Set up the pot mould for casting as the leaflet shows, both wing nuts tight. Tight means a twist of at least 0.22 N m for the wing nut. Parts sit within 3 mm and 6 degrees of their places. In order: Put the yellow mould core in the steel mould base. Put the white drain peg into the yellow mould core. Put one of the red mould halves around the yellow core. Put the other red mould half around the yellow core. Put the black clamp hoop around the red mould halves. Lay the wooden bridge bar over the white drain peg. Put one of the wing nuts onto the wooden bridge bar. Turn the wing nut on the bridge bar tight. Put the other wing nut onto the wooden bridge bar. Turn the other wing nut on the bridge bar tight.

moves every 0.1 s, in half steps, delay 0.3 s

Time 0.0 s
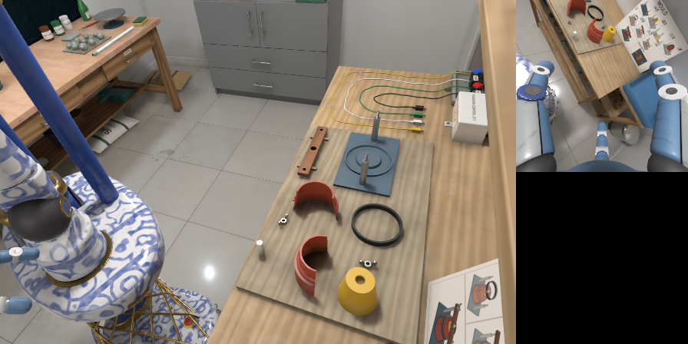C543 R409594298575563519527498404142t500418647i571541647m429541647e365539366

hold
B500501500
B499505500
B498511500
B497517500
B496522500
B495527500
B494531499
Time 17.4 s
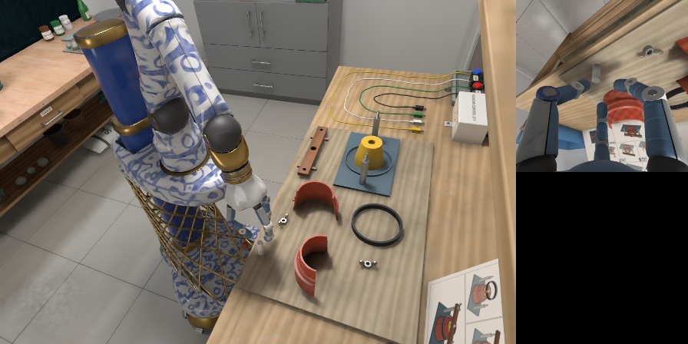C543 R482655363518596477598484510040t500472647i525514646m475514647e437541430

hold
R500516496500502500500t500501500m501499500
R499534493t500505500i496498500m505497500
R501542494500502500500
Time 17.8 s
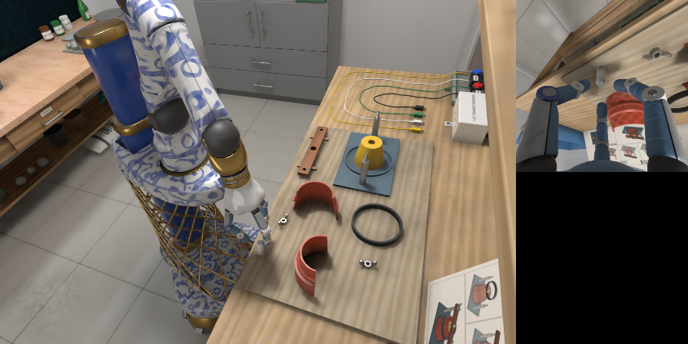C543 R481656363517596476598485510040t500472647i525514646m475514647e438541429

R501536498t500507500i494497500m506496500
R499522502t500510500i491495500m509495500
Rt500511500i490494500m510495500
Rt500505500i494496500m505497500
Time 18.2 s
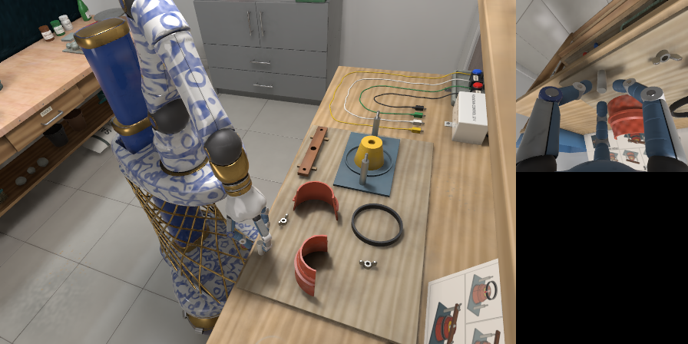C543 R481661362517596476598485510036t500475647i523513646m478513647e441543425

Rt500504500i495497500m504498500
Rt500503498i497498498m504498497
Rt500506497i493496496m508495495
Rt500509495i489494493m512493493
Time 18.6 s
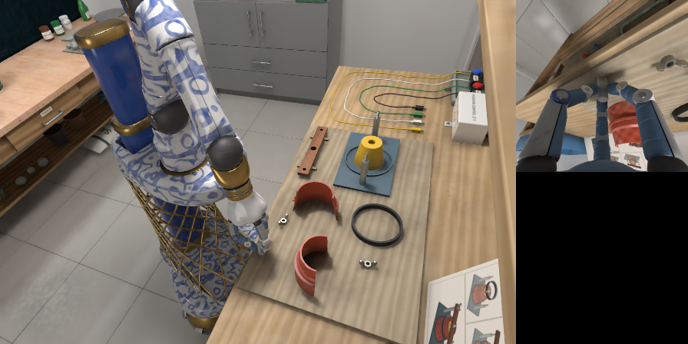C543 R481665362517595476598485509014t500486647i514508647m487508647e442544423

hold
hold
R500478500m510495495
R505452503500498500500
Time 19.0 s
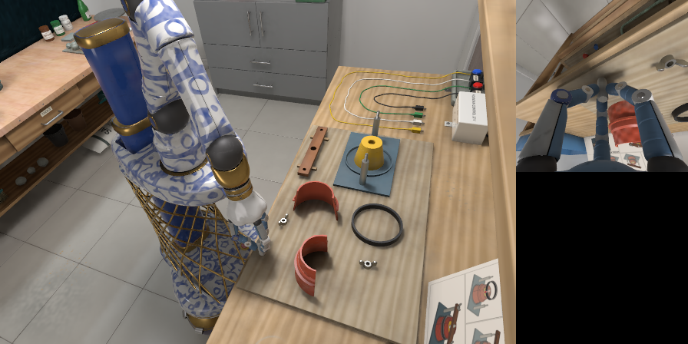C543 R481665362517595476598485509011t500487646i513507646m488506646e442544423

R523430520500492500500
R545420539500486500500
R570430560502480501500
R587448574502474501500
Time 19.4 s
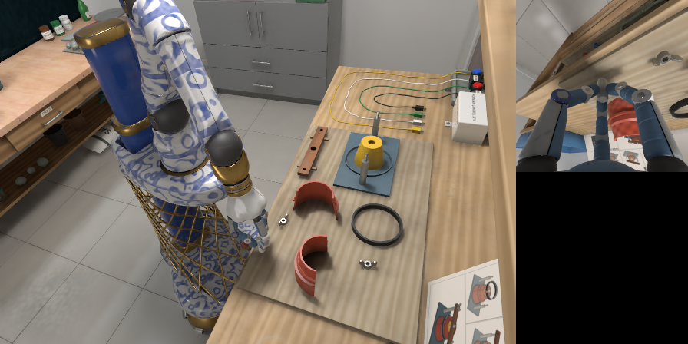C543 R482660362517595476598485510011t500487646i513507646m489506646e440542426

R594464581503470499500
R596472582503468499500
R600474584503468499500
R600478584503468499500
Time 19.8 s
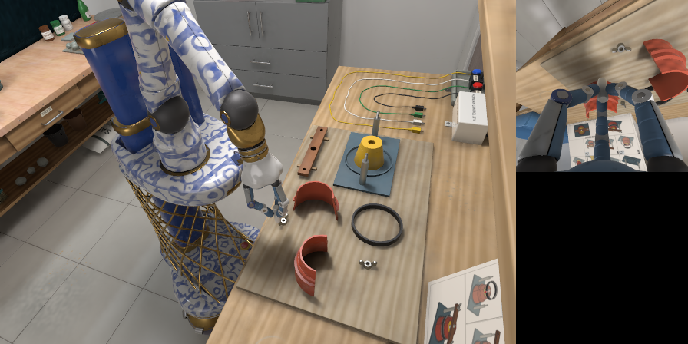C543 R493647372519596478597485521011t500487646i513508646m489506646e435540436

R599480585504470500500
R600480586504468500500
R601482585503468499500
R600484584503468499500
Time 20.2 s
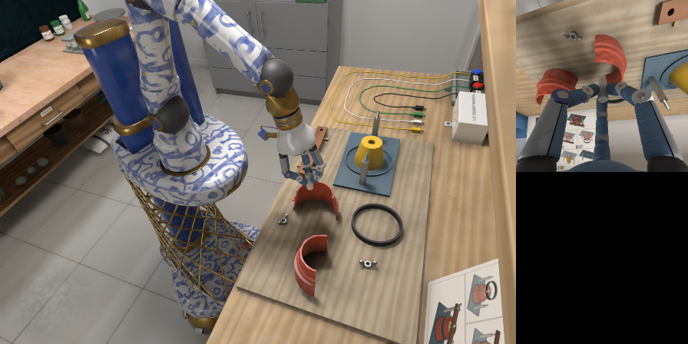C543 R516640391524596485588485544011t500487646i513508646m489506646e439540437

R598488583503470499500
R600492584503470499500
R596500582503470499500i490493494
R589512575503472499500e570534505
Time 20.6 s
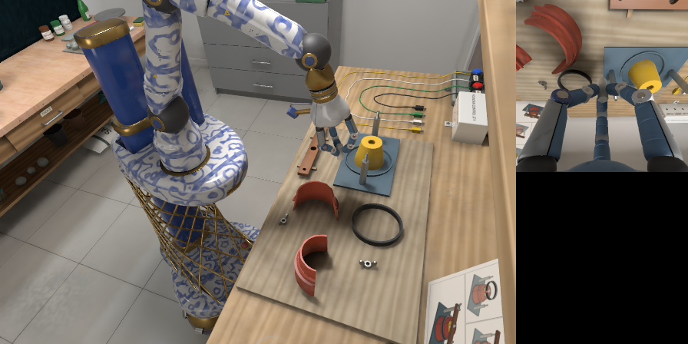C543 R538636410525596492576485563011t500487646i513508646m489506646e450543436

R561528550501480498500
R529540526
R508528507
R502510501501498498500
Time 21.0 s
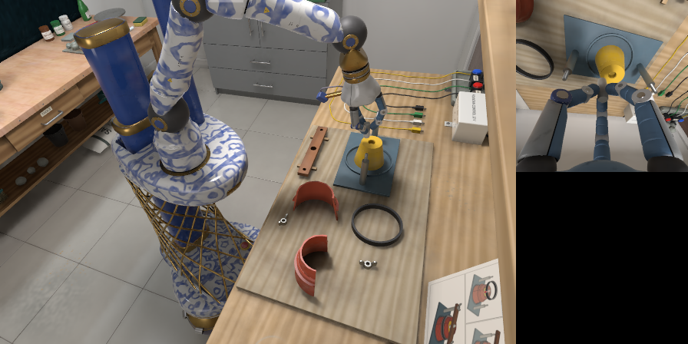C543 R558636427525597499561484577011t500487646i513507646m489506646e465550435

hold
R499500497
hold
R498500499
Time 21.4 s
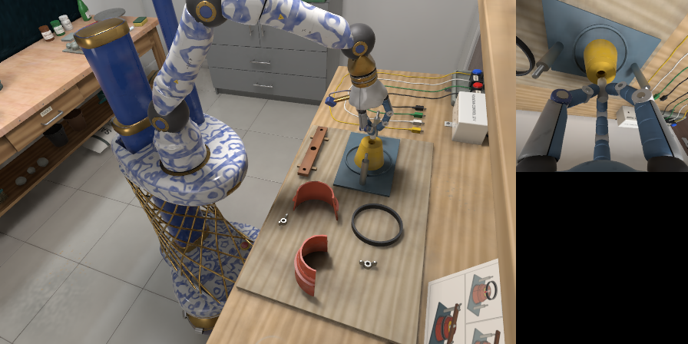C543 R562642431526597501557484580011t500487646i513507646m489506646e469552435

hold
hold
hold
R503510499501500510500
R503518499502500517500
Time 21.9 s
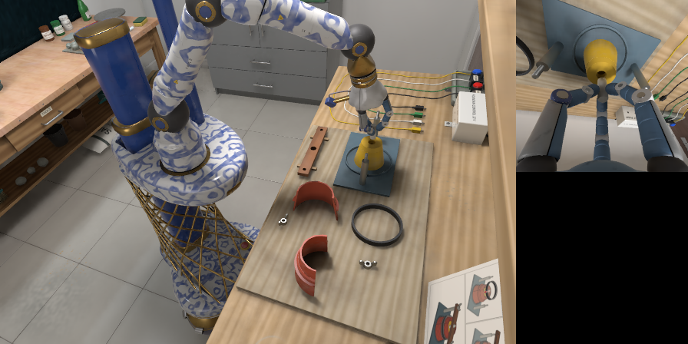C543 R562642431526596501557484580011t500487646i513507646m489506646e469552435

R505522498501500514500
R500520500
R499518502
R499518502
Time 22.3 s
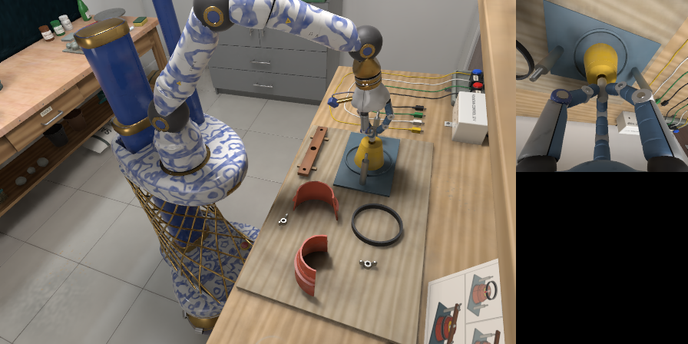C543 R562644431520598502558487580011t500487646i513507646m489506646e473555435

R500510500i489493494m509495496
hold
hold
R500500500
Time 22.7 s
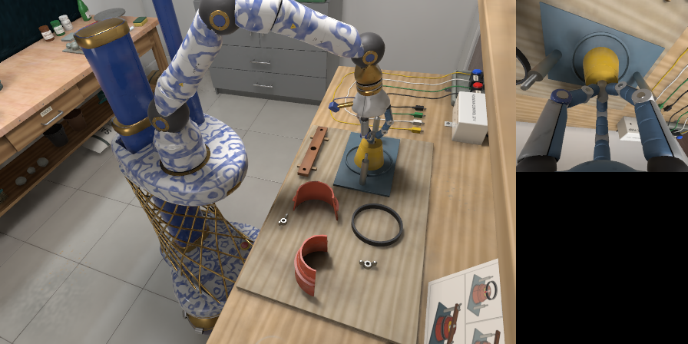C543 R562648431517598502558488580011t500487646i513507646m489506646e475557434

Rt500506497i492495495m507496496
Rt500502499i497498499m502499499
Rt500499500i501500500m499500500
Rt500499500i501501500m499501500
Rt500498500i501501500m498501500
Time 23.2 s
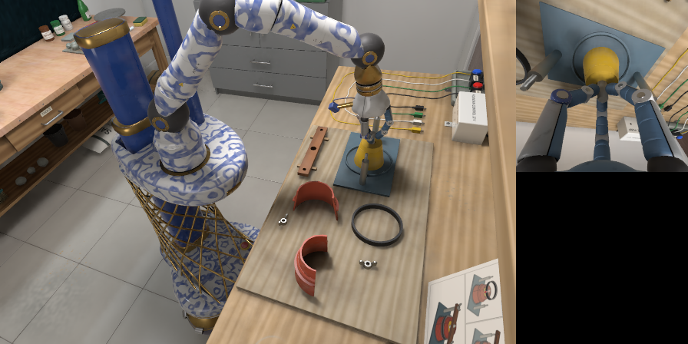C543 R562648431518598502558488580011t500487646i513507646m489506646e475557434

Rt500498500i502501500m498501500
Rt500494500i505503500m495503500
Rt500492500i507504500m493504500
Rt500493500i505503500
hold
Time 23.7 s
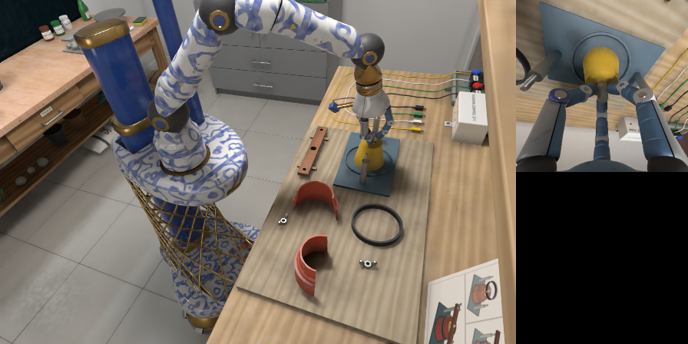C543 R562648431518598502558488580016t500484646i515508647m486508646e475557434

Rt500499500
R500488500
R498468499
R479462484497496498500t500502499i497498499m503498499
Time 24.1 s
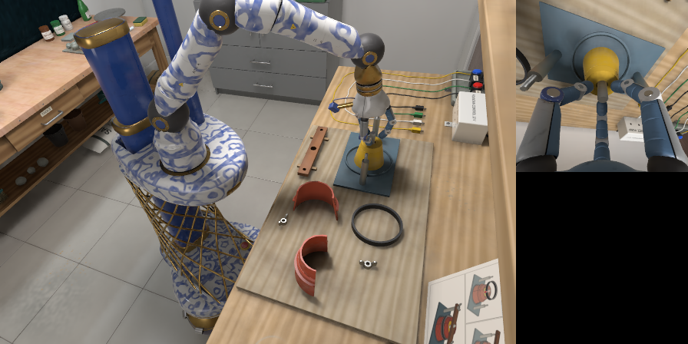C543 R562648431518598502558488580031t500476646i521512646m480511646e475557434

R447474459493492496500t500506498i492495497m509495497
R424488439490490494500t500502500i497498499m503498499
R411502429487490495500t500506498i492496497m508496497
R408510427486490497500t500497502i503502502m496503502
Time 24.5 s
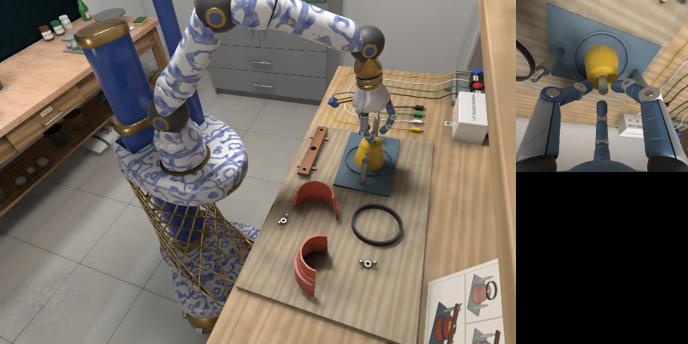C543 R562644431518598502558488580031t500476646i521512646m480512647e472555434

R406514426486488497500t500497501
R408514427486488497500i505503502
R412514432489490496500
R430510445490492497500
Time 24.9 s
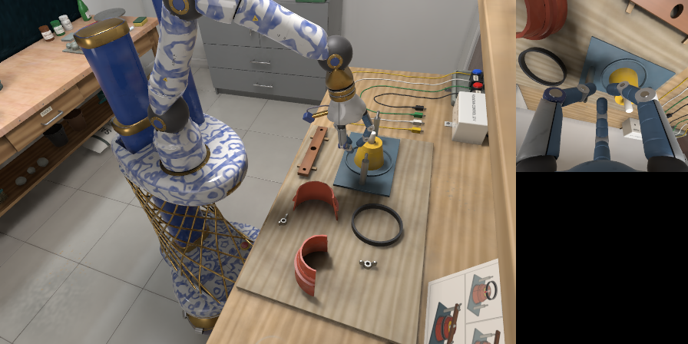C543 R546643417522597495552493585018t500481645i514508644m486508644e457546434

R449508460491494500500m499500500
R470504476
hold
R498500499
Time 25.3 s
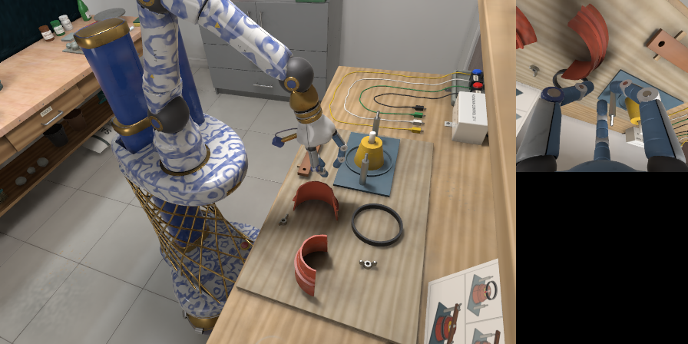C543 R525646401527595488544499590028t500477646i519511646m481511647e444542435

hold
R500500500
hold
hold
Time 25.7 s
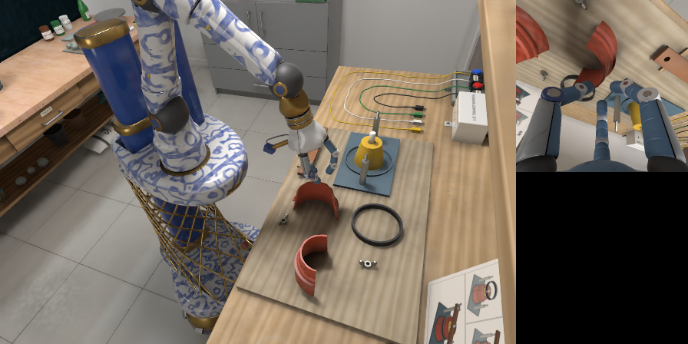C543 R522646398527595486543501590028t500477646i519511646m481511647e443541435

R500502500m501500500
R498514499498498499500t500502500i499499500m501499500
R498528499499496497500t500503499i496498498m505497498
R499534497501496498500t500501500i499499500m502499500
R498532499500498500500t500501500i499499500m502499500
R500518500t500503499i496498499m504498498
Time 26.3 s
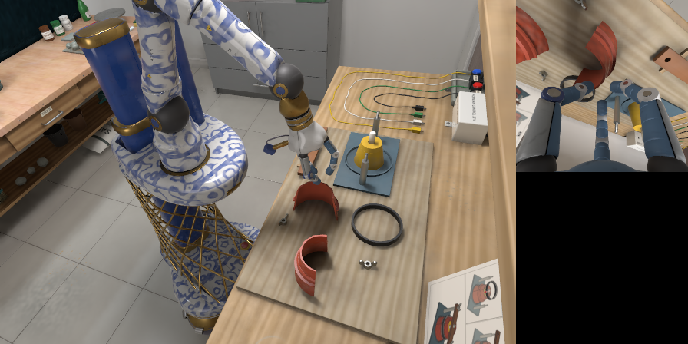C543 R521647398527595486543502590028t500477646i519511646m481511647e443541435

Rt500504501i497499501m503498501
R500500500i497499501m503498501
Rt500503501i498499501m502499501
Rt500505500i496497500m504498500
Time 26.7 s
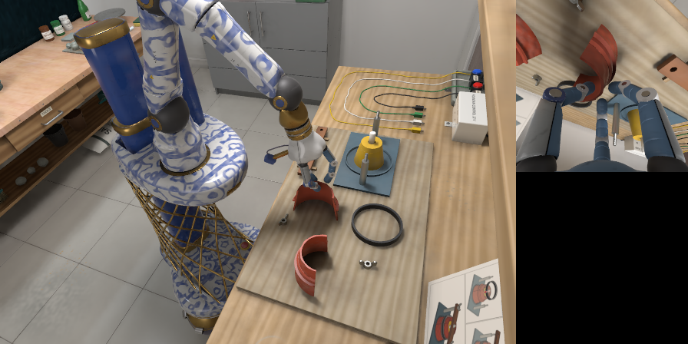C543 R521654398528595486541502591022t500480646i517509646m484509646e446542433

Rt500506500i496497500m505497500
Rt500505500i496497500
Rt500505500i495497500m505497500
Rt500501500i495497500m505497500
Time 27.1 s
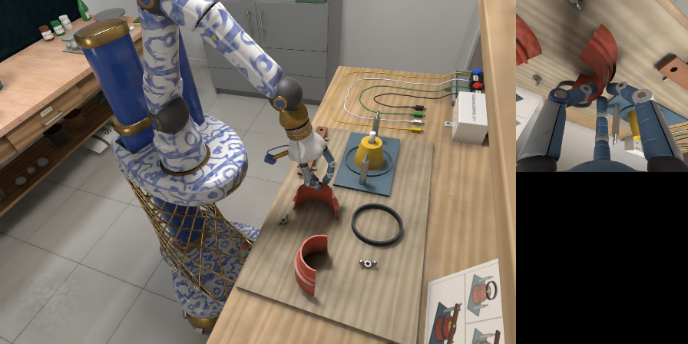C543 R521654398528595486541502591014t500485647i513508647m488507647e446543433

Rt500503498i497498498m504498498
Rt500507496i494496495m506496495
Rt500510495i492495494m508494494
Ri493495495
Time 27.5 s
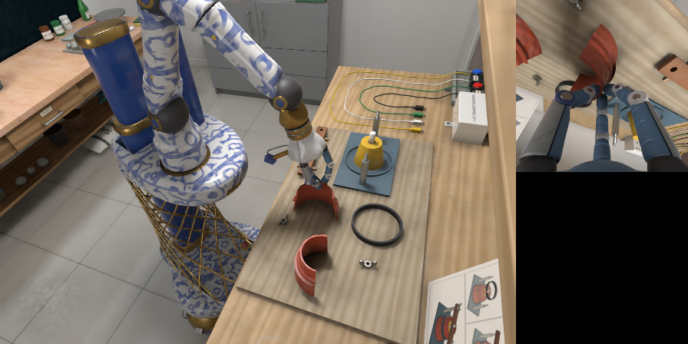C543 R521654398528595486541502591004t500489648i509506648m492505648e446543433

Ri494494496
hold
Rm507493495
R500496500
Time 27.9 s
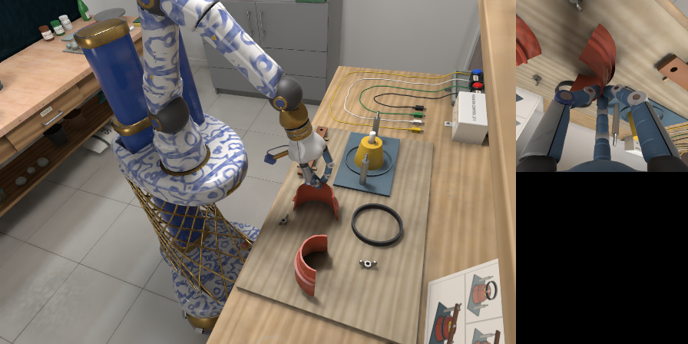C543 R521654398528595486541502591001t500490646i507505646m494505646e446543433

R500480500
R500458500
R502428501
R504404505
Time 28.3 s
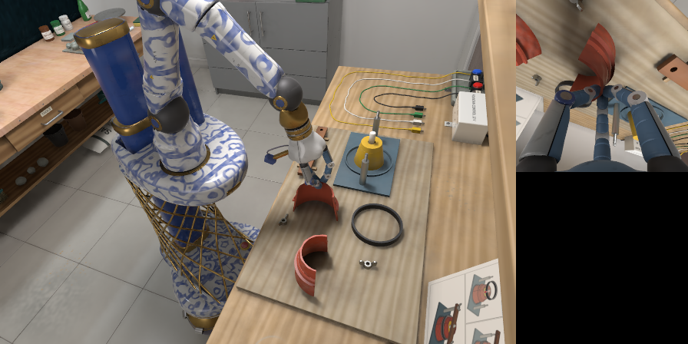C543 R521654398528595486541502591001t500490646i507505646m494504646e446542433

R517392519i495493496m506493495
R533396535
R553416553502500501500
R568438566
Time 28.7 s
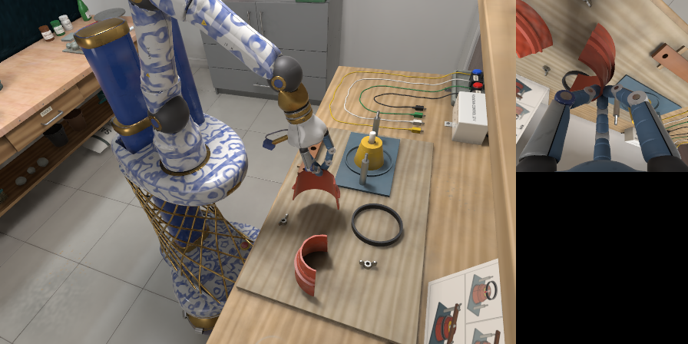C543 R522640398528595486541502591001t500490646i507505646m494504646e439540437

R579458576
R584472584503502499500i495494497m505493496
R584484584
R584494584
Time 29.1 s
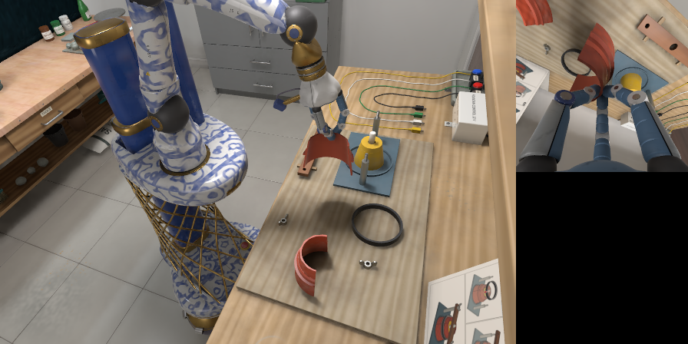C543 R532621409528595486541501591001t500490647i507504646m494504646e439540440

R584506587502500497500
R581520585
R573546573503500499500
R559574558
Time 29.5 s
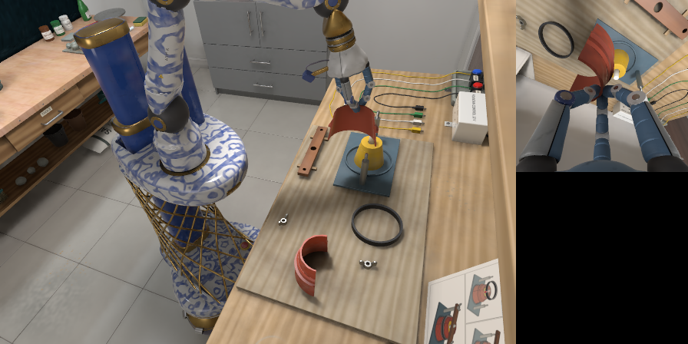C543 R548617424527595487542500591001t500490647i507504646m494504646e452544438

R537594537
R517600519t500509495i497494496m504492496
R504588505
R499564497
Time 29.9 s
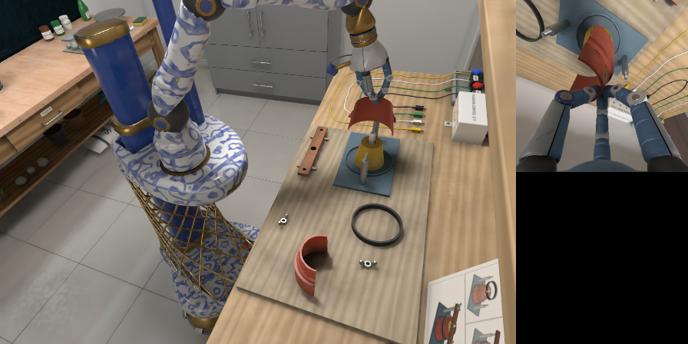C543 R565627442527596488542499591001t500490647i507504646m494504646e469552440

R497532498501500498500
R498510499
hold
hold
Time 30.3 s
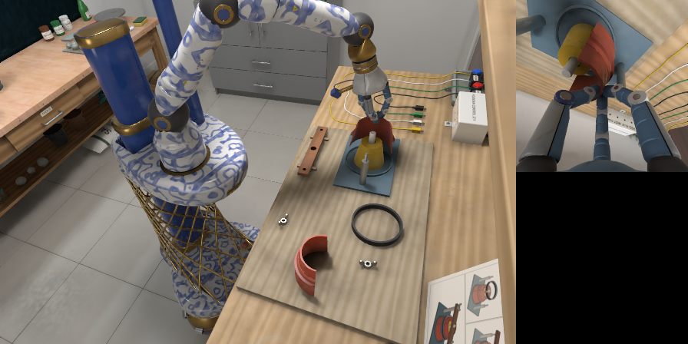C543 R568645445527596489542499591001t500490646i507504645m494504646e475556440

Ri497494498
hold
hold
R497508494501500498500
R493514487504500497500
